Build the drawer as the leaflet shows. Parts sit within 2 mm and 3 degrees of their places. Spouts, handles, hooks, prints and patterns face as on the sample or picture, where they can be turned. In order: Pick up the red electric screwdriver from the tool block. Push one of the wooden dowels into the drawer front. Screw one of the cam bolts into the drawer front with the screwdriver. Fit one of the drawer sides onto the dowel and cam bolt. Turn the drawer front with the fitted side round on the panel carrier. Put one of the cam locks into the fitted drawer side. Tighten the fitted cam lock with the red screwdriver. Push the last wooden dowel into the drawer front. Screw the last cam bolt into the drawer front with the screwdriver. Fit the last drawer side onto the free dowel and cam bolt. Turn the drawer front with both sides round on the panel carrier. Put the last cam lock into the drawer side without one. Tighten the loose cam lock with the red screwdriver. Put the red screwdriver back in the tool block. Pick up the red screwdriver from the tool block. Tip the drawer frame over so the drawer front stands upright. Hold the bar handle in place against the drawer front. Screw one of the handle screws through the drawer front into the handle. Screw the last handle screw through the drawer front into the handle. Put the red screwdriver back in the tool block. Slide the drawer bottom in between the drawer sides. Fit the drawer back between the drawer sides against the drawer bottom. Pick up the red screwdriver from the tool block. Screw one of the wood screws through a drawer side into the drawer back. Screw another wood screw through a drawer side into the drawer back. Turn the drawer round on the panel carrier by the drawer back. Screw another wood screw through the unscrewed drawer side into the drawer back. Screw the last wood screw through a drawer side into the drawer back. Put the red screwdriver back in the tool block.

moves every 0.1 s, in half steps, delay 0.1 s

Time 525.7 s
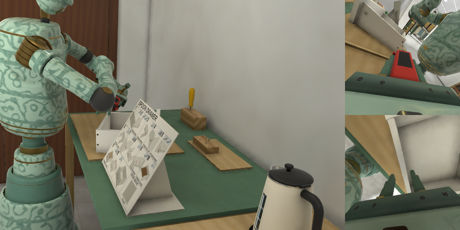C516 R433627666502600500600498498040e442591597 L434636749497508400410457500042e384582804

R504544502
R504542502498500498500e472544503
R502538502e474540503
R500530502
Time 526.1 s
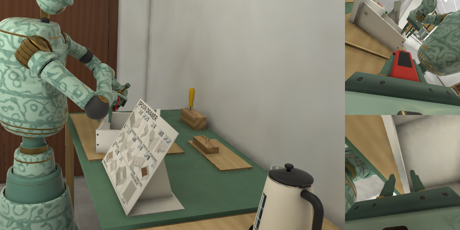C516 R434637667503600499600497498040e436601598 L434636749497508400410457500042e384582804

R500516500
R500504500
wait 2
R498500500500500500460
hold
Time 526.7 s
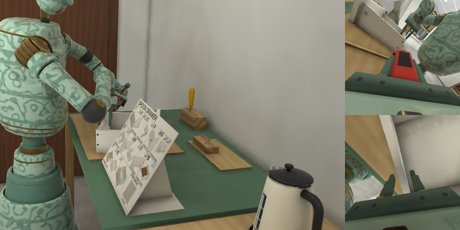C516 R434639667503600499600497498040e434603598 L434636749497508400410457500042e384582804

hold
R500498498
hold
hold
R498502500
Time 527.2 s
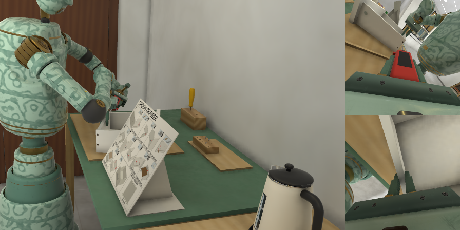C516 R434639667502600499600498498014e434603598 L434636749497508400410457500042e384582804

R496504500
hold
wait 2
R496504500
R494504499
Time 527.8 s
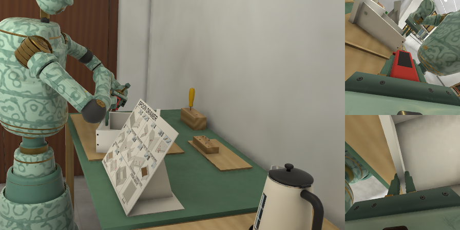C516 R434639667503600499600497498014e434603598 L434636749497508400410457500042e384582804

hold
hold
hold
L503494490
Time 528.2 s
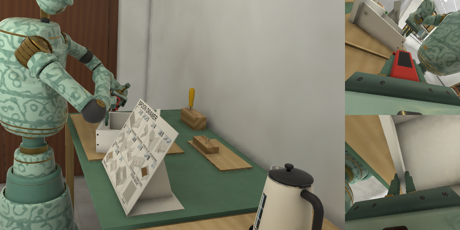C516 R434639667504600499600496498014e434603598 L434636749497508400410457500042e384582804

L504490482
L504490480
L504490484
hold
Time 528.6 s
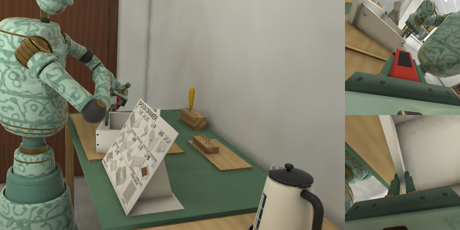C516 R434639667504600499600496498014e434603598 L435635745497508400410457500042e384582804

hold
hold
L500498498
L500498496
L499498494
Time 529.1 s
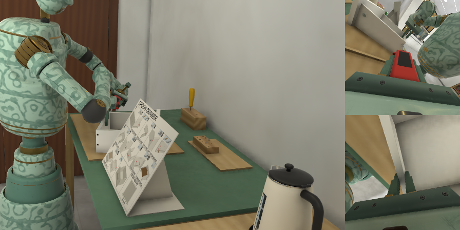C516 R434639667504600499600496498014e434603598 L435634745497508400410457500042e384582804

L499498494
L499498494
L499498494
L499498494
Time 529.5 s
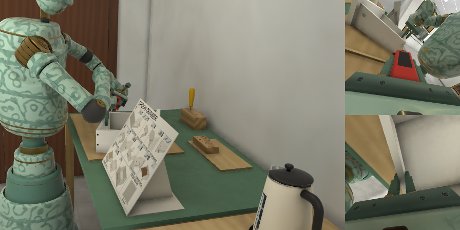C516 R434639667504600499600496498014e434603598 L435635744497508400410457500042e384582804

L499498492
L499500492
L499500492
L499498490
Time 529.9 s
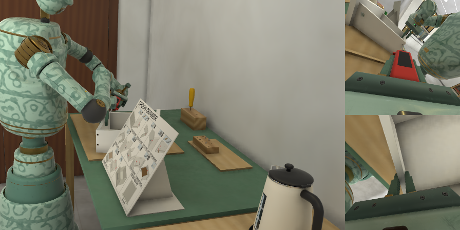C516 R434639667504600499600496498014e434603598 L435635742497508400410457500042e384582804

L499498490
L499498490
L499498492
L499498492
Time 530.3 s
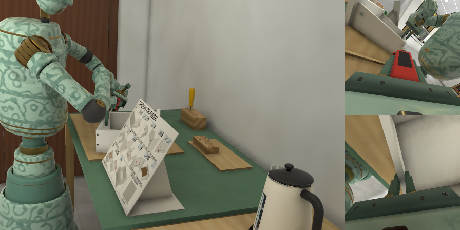C516 R434639667504600499600496498014e434603598 L435635740497508400410457500042e384582804

L499498490
L499498488498500500500
R500500500500500500500 L500498500500500500500
hold
